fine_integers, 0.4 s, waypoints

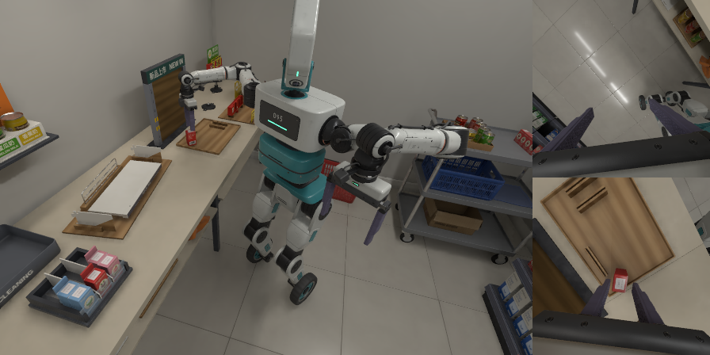R 171 -607 119, 0 0 -100, 18 98 0, 50. L 327 441 308, 0 0 -100, 0 -100 0, 128. Base. Camera 876 645 851, -58 -54 -60, -72 69 7
17084,-60725,11915,2916,31278,77,4998,32653,44077,30816,-31415,-4,-6,12800,0,0,0

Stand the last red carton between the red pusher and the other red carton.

17184,-61091,8193,2918,31257,23,4998,32633,44094,30816,-31414,-5,-10,12800,16,1,1
